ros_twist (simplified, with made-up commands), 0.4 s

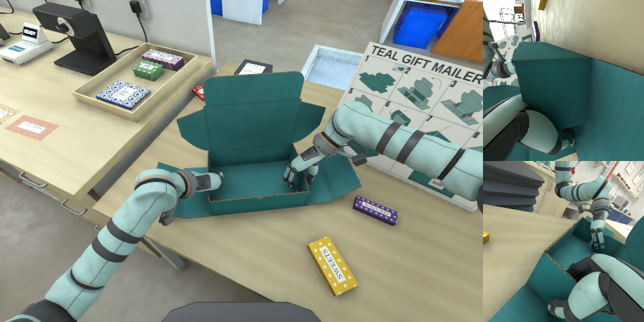R 456 -155 28, -26 -3 -97, -12 99 0, 17, tips 12 24 104, 18 54 105, 4 54 105. L 483 84 21, 67 8 -74, -12 99 0, 0, tips 11 -32 104, 17 -41 104, 1 -43 105. Base. Head 0 45. Camera 145 -1 547, 60 0 -80, 0 -100 0

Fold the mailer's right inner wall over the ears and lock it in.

right_twist: {linear: {x: 0.020, y: -0.026, z: 0.156}, angular: {x: 0.12, y: -0.06, z: -0.01}}
right_gripper: {position: 0.018}
right_thumb: {thumb_x: 0.000, thumb_y: 0.000, thumb_z: 0.000}
right_index: {index_x: 0.000, index_y: 0.000, index_z: 0.000}
right_middle: {middle_x: 0.000, middle_y: 0.003, middle_z: 0.000}
left_twist: {linear: {x: 0.000, y: 0.000, z: 0.000}, angular: {x: 0.00, y: 0.00, z: 0.00}}
left_gripper: {position: 0.000}
left_thumb: {thumb_x: 0.000, thumb_y: 0.000, thumb_z: 0.000}
left_index: {index_x: 0.000, index_y: 0.000, index_z: 0.000}
left_middle: {middle_x: 0.000, middle_y: 0.000, middle_z: 0.000}
cmd_vel: {linear: {x: 0.000, y: 0.000}, angular: {z: 0.000}}
head: {pan: 0.00, tilt: 0.00}
